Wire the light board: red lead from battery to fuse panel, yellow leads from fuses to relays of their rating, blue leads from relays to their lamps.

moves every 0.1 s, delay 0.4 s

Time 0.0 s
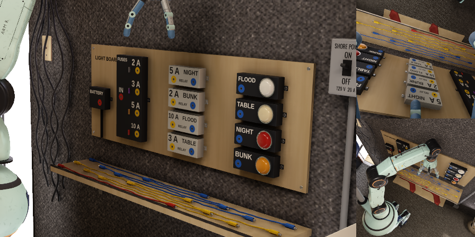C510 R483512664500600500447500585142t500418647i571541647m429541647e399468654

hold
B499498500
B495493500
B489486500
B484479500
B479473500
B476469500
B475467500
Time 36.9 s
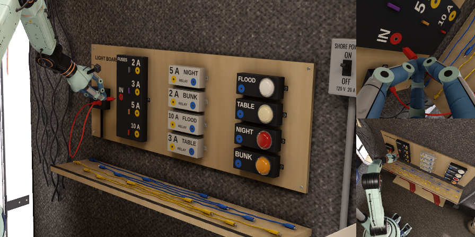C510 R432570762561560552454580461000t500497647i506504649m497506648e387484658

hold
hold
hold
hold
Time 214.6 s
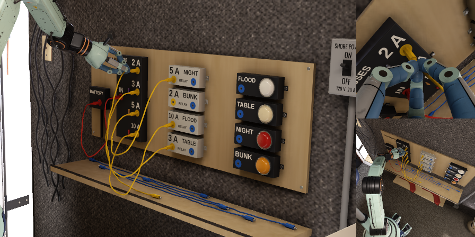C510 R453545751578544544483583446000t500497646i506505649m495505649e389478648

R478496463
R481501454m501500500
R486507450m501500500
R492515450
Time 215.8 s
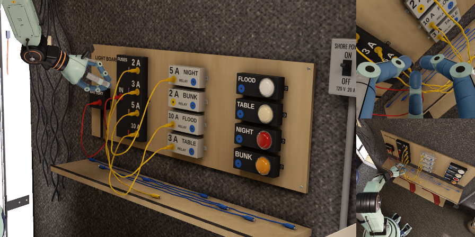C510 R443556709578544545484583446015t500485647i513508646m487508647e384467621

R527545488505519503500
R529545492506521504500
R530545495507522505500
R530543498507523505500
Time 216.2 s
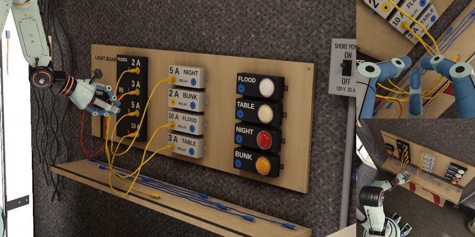C510 R452574697580545539477584450014t500485647i513508646m487508647e390471631

R530543500507524505500
R530543503507523505500
R532543505507523505500
R533542507507522504500
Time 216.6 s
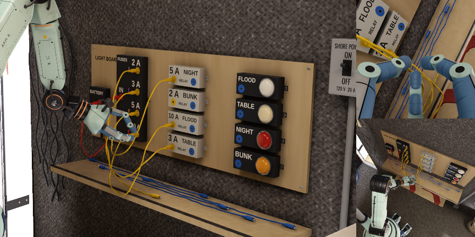C510 R465593693586548518459585468014t500485647i513508646m487508647e401483650

R533541510507520504500
R530537512506517504500
R528532514505514503500
R523525514503509502500
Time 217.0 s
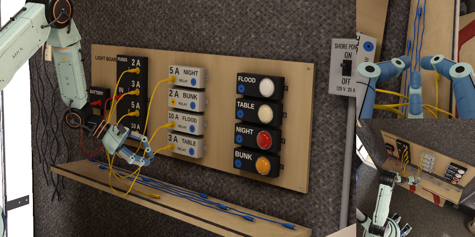C510 R478612694584554493446584494014t500485647i513508646m487508647e411500663

R517517513502506501500
R510508509
hold
R500500500
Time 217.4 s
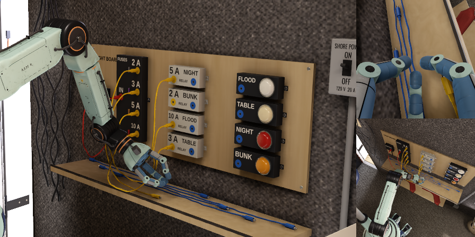C510 R491629698576560476442580516014t500485647i513508646m487508647e420519671

hold
hold
hold
hold
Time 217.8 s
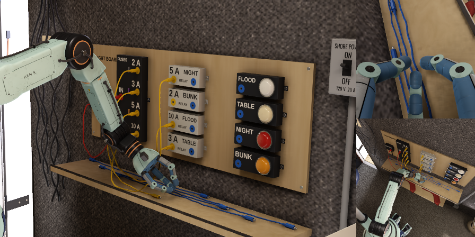C510 R496633702574561473442579521014t500485647i513508646m487508647e422527673

R491497495
R481495491
R470495494
R463498500500502501500
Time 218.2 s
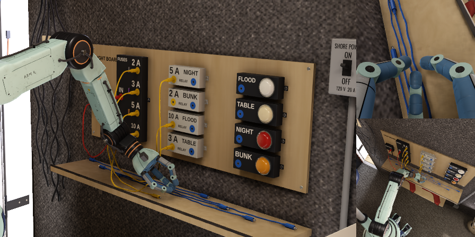C510 R496633702575561474442579521014t500485647i513508646m487508647e422527673

R461500509501506502500
R463502516501510504500
R472503520501511504500
R482504521501509503500
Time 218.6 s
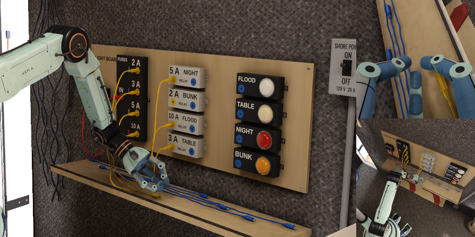C510 R486631700574561474442579521014t500485647i513508646m487508647e419522673

R492503519501506502500
R499502514501504502500
R502501508
hold
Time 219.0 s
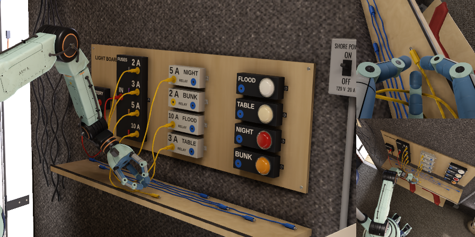C510 R472632706568565465442576530014t500485647i513508646m487508647e412522678

hold
R500499500
R501500500
R508505497
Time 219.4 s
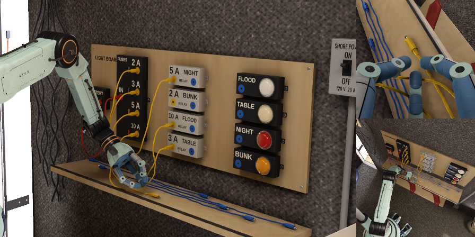C510 R471633711564567463442574534014t500485647i513508646m487508647e411527681

R514511493
R513512493
R509511495
R505509497
R502507498
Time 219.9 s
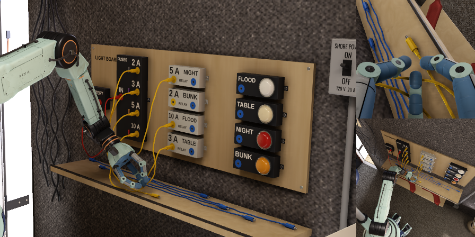C510 R472634711564567463442574533014t500485647i513508646m487508647e411527680

hold
Ri501501501
hold
Rm500502501
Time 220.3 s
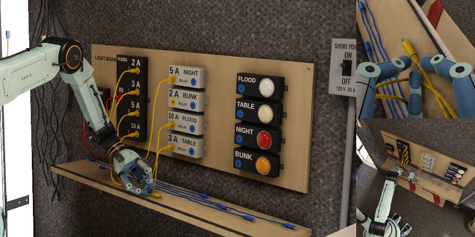C510 R477638708564567463442574534014t500485647i513508646m487507646e414531680

Ri502502501m500503501
hold
R500502500t500505500i497499501m505499500
R500505500m505498500
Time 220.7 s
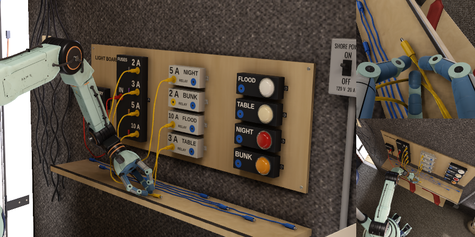C510 R477639708564567463442574534013t500485647i512506646m487506646e414531680

R500507499t500506500i496499500m505498500
R500505499t500506500i495498500m505499500
Rt500506499i496499500m504500500
Rt500506499i496499500m505500500
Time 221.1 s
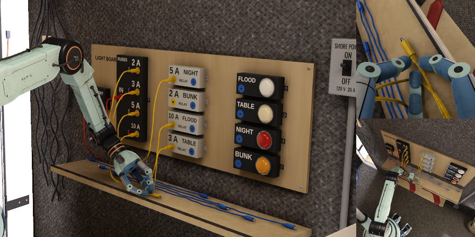C510 R477639708564567463442574534012t500486647i512506646m488506647e414531680

Rt500507499i495499500m506499500
Rt500507499i494498500
R501502499t500508498i493498499m507498499
R501497499t500508496i494498497m507499497
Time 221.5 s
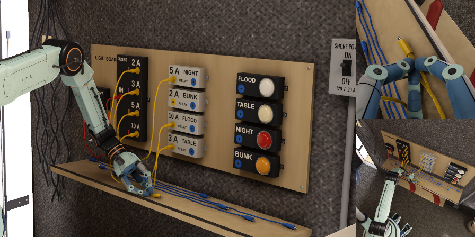C510 R477640708564567463442574534001t500491648i508503647m492502647e414532680

R500490500t500512494i489496494m512496494
R496481502t500513494i488494493m513494493
R493476504
R494483503
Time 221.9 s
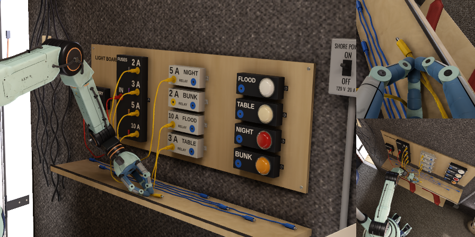C510 R477640708565567463442574534000t500492650i506502649m493501649e414532680

hold
hold
hold
hold
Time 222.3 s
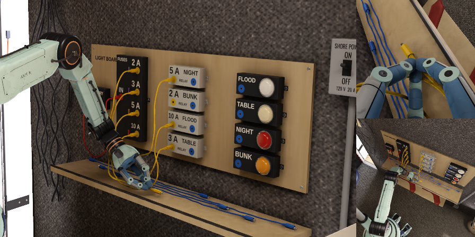C510 R475633709564567463442574534000t500494649i506504649m494503649e413527679

hold
hold
hold
hold
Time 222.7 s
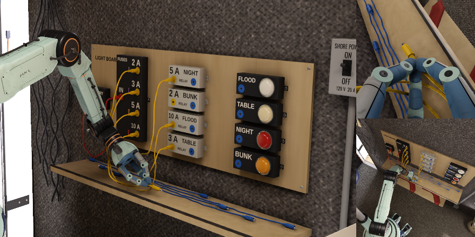C510 R475632709564567463442574534000t500494649i506504649m494504649e412526679

hold
hold
hold
hold
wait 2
